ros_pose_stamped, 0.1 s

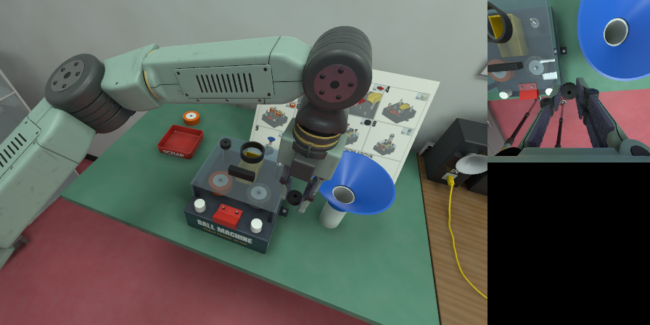R 380 -535 181, 1 0 -100, -50 -86 0, 25. Base. Camera 131 -409 556, 66 -7 -75, -8 -100 3
pose: {position: {x: 0.3802, y: -0.5352, z: 0.1812}, orientation: {x: -0.965, y: 0.261, z: -0.004, w: 0.000}}
gripper: {position: 0.0251}
base: {forward: 0.0000, left: 0.0000, turn_left: 0.000}

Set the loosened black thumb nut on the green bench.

pose: {position: {x: 0.3482, y: -0.5422, z: 0.1503}, orientation: {x: -0.870, y: 0.493, z: 0.002, w: 0.001}}
gripper: {position: 0.0159}
base: {forward: 0.0000, left: 0.0001, turn_left: 0.000}
